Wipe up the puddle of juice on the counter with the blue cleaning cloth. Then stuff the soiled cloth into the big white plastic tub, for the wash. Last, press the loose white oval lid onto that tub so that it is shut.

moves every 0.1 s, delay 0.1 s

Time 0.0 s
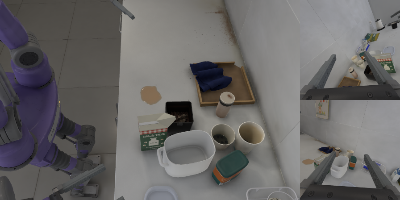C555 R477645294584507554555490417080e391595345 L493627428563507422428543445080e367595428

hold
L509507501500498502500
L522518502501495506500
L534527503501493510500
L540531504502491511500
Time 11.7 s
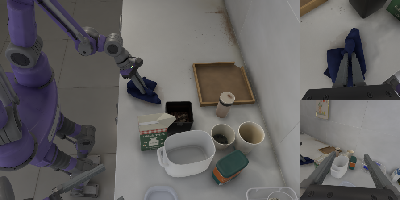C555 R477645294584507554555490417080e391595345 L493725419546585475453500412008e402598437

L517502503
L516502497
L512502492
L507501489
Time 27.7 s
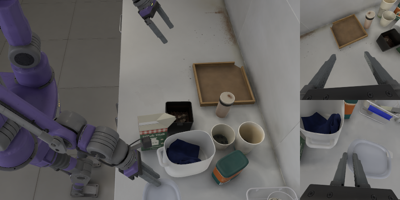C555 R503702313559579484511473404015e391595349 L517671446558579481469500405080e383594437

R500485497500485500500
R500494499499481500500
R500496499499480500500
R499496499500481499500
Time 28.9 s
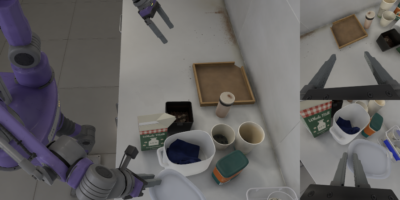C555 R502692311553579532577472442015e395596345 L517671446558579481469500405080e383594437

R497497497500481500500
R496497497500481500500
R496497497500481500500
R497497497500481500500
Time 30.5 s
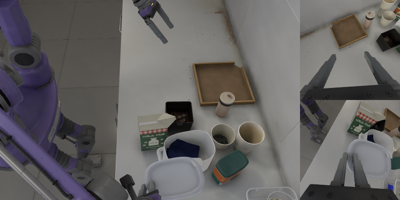C555 R496688306506579562592472527015e416606328 L517671446558579481469501405080e383594437

R519500536
R521499539501500501500
R520499539
R519500537
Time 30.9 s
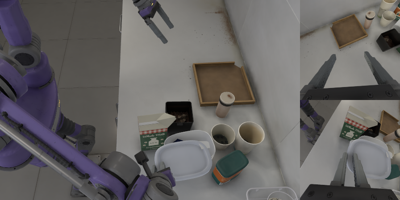C555 R505688321504578562592473527015e417606332 L517671446558579481469501405080e383594437

R517503532501500500500
R514506525
R508510515501501500500
R503512506
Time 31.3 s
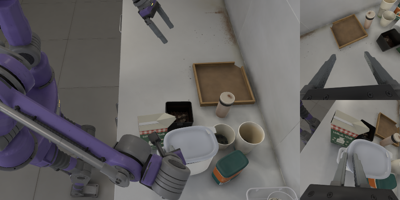C555 R512690334504578563592473527015e420607335 L517671446558579481469501405080e383594437

R501511501
R500508500
R500507500
R500506500
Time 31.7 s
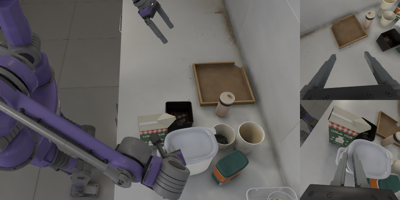C555 R512694335504578563593473526015e422608335 L517671446558579481469500405080e383594437

R498504499
R496501498
R495500498
R495500499
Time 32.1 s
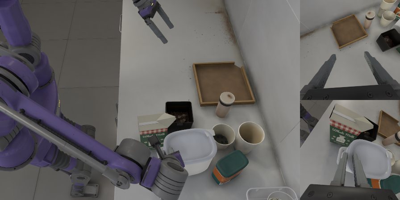C555 R511695334505578563593473526015e422608335 L517671446558579481469500405080e383594437

R497501499500500499500
R498503500501499498500
R499504500501500498500
R500504500501500498500
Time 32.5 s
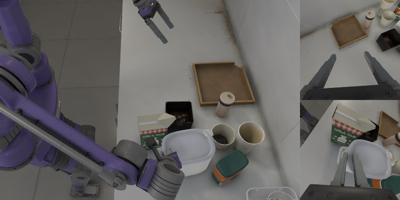C555 R510696334506577564592471527015e421607335 L517671446558579481469500405080e383594437

R500504500500500498500
R500505500500500498500
R500504500
R500503500
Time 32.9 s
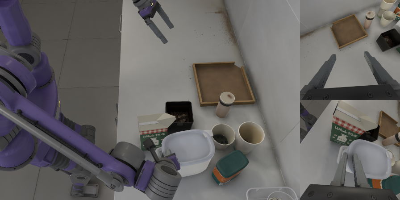C555 R510698334508577564591468526015e421607335 L517671446558579481469500405080e383594437

hold
hold
R500501500500500500521
hold
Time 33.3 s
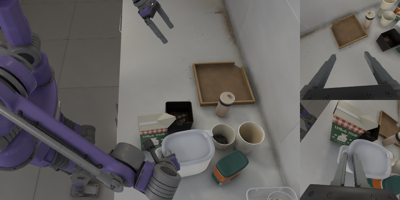C555 R510699334508577564591468526015e421608335 L517671446558579481469500405080e383594437

hold
hold
hold
hold
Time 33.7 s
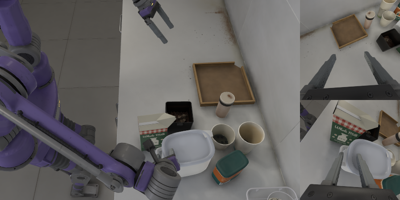C555 R510699334508576564591468526036e421608335 L517671446558579481469500405080e383594437

R500498500
R501491500499503503500
R503484501498506506500
R511483505497509509500
